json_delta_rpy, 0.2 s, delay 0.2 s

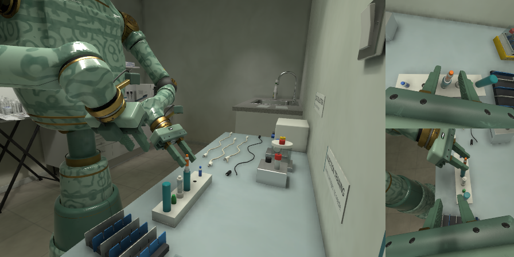R 411 -150 212, -4 62 -78, 99 15 7, 32. L 464 5 129, 75 -15 -64, -19 -98 0, 38. Base. Camera 729 -513 365, -42 88 -23, 90 43 1

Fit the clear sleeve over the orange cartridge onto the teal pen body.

{"right": {"position": {"x": 10.3, "y": 12.5, "z": -7.9}, "rotation": {"roll": -7.3, "pitch": -3.6, "yaw": 20.5}}, "left": {"position": {"x": 1.1, "y": 0.0, "z": -15.4}, "rotation": {"roll": -1.5, "pitch": -5.1, "yaw": -2.7}}}
